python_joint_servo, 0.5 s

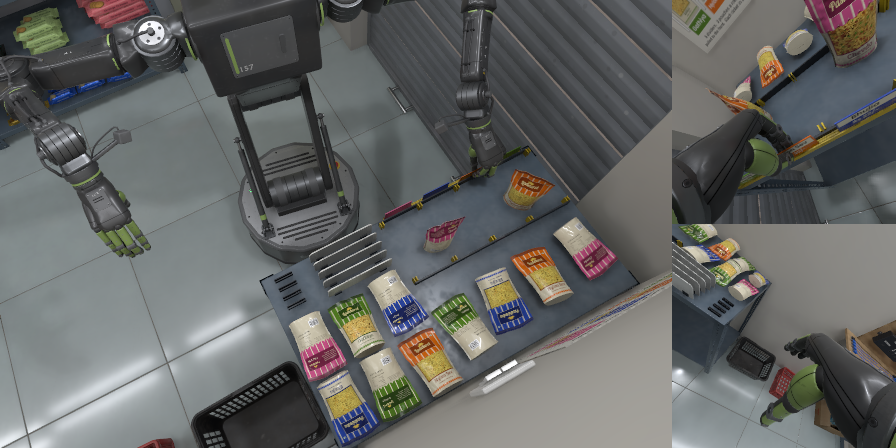R joints 73 93 -58 121 88 -68 19, 400 -379 245, -1 1 -100, 98 19 -1, 96, tips 15 -12 123, 21 106 124, 4 106 125, -13 107 122, -28 104 102. L joints 67 89 -93 109 45 -40 58, 423 464 33, 1 2 -100, -97 -22 -1, 0, tips 15 -38 124, 24 -52 125, 6 -53 124, -10 -41 61, -21 -40 56. Torso joints 464. Base. Camera 919 -42 1170, -38 8 -92, 30 95 -4
right.servo_j([1.281, 1.621, -1.012, 2.109, 1.529, -1.185, 0.334])
right.gripper.move(0.096)
right.move_thumb(0.015, -0.012, 0.123)
right.move_index(0.021, 0.106, 0.124)
right.move_middle(0.004, 0.106, 0.125)
right.move_ring(-0.013, 0.107, 0.122)
right.move_little(-0.028, 0.104, 0.102)
left.servo_j([1.176, 1.547, -1.632, 1.907, 0.788, -0.690, 1.006])
left.gripper.move(0.000)
left.move_thumb(0.015, -0.038, 0.124)
left.move_index(0.024, -0.052, 0.125)
left.move_middle(0.006, -0.053, 0.124)
left.move_ring(-0.010, -0.041, 0.061)
left.move_little(-0.021, -0.040, 0.056)
torso.move(0.464)
base.move(0.000, 0.000, 0.000)

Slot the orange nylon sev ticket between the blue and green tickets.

right.servo_j([1.281, 1.620, -1.011, 2.109, 1.529, -1.186, 0.335])
left.servo_j([1.173, 1.544, -1.635, 1.904, 0.784, -0.689, 1.010])
left.gripper.move(0.019)
left.move_thumb(0.014, -0.029, 0.125)
left.move_index(0.025, -0.065, 0.126)
left.move_middle(0.006, -0.064, 0.125)
left.move_ring(-0.010, -0.041, 0.063)
left.move_little(-0.021, -0.040, 0.057)
